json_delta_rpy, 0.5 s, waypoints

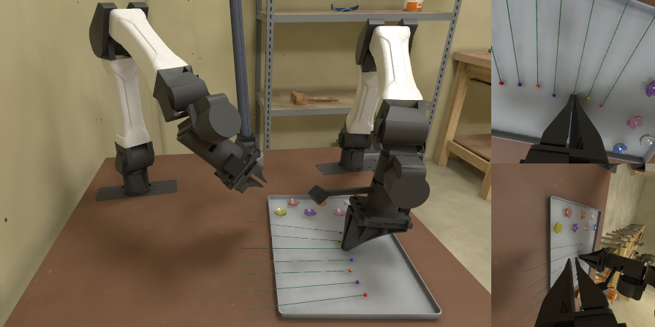R 287 -35 114, 7 73 -68, -13 69 71, 9. L 399 108 15, -1 -13 -99, -99 17 -2, 4. Camera 881 -198 449, -88 20 -43, 22 98 0

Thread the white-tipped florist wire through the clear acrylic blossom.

{"right": {"rotation": {"roll": 0.0, "pitch": -0.1, "yaw": -0.1}}, "left": {"position": {"x": 5.6, "y": 0.7, "z": 50.6}, "rotation": {"roll": -0.6, "pitch": -1.1, "yaw": -1.9}, "grip": 0.00}}
